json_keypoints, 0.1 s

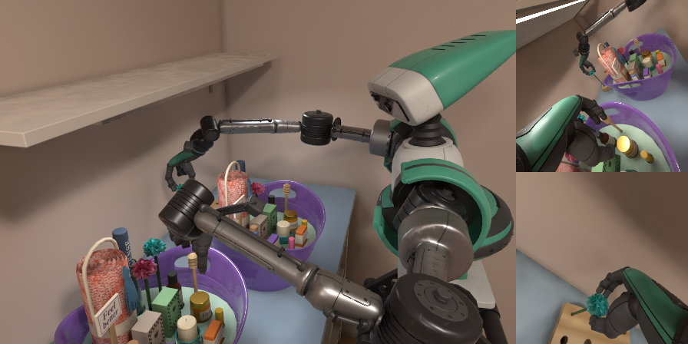R 724 -83 196, 0 -1 -100, 100 -1 0, 37, tips 15 19 124, 24 71 125, 6 71 125, -10 40 60, -21 40 54. L 442 339 269, 8 -16 -98, -50 85 -18, 43, tips 15 -18 124, 24 -76 125, 6 -76 125, -10 -40 66, -21 -39 60. Base. Camera 135 889 684, 30 -88 -37, -95 -32 -2
{"right": {"points": [723.5, -82.7, 315.8, 695.1, -83.1, 195.7, 752.6, -83.7, 195.9], "thumb": [14.9, 18.9, 124.2], "index": [23.9, 71.3, 125.2], "middle": [6.3, 71.4, 125.1], "ring": [-9.6, 40.3, 59.8], "little": [-20.7, 39.7, 54.2]}, "left": {"points": [431.9, 358.1, 387.1, 426.4, 366.1, 263.3, 457.8, 312.4, 274.6], "thumb": [14.8, -17.6, 124.4], "index": [23.7, -75.8, 125.0], "middle": [6.1, -75.9, 124.9], "ring": [-10.1, -40.0, 66.1], "little": [-21.5, -38.7, 59.8]}, "base": [0.0, 0.0, 0.000]}

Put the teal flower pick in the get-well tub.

{"right": {"points": [722.8, -82.9, 335.4, 701.6, -83.4, 215.3, 744.7, -83.9, 215.5], "thumb": [14.9, 21.7, 124.1], "index": [23.8, 69.7, 125.3], "middle": [6.3, 69.8, 125.2], "ring": [-10.6, 41.3, 58.8], "little": [-20.7, 40.7, 53.2]}, "left": {"points": [431.6, 358.1, 387.2, 426.1, 366.1, 263.5, 457.4, 312.4, 274.8], "thumb": [14.8, -17.5, 124.4], "index": [23.7, -75.9, 125.0], "middle": [6.0, -75.2, 124.8], "ring": [-10.1, -40.0, 65.6], "little": [-21.2, -38.7, 59.8]}, "base": [0.1, 0.1, 0.000]}
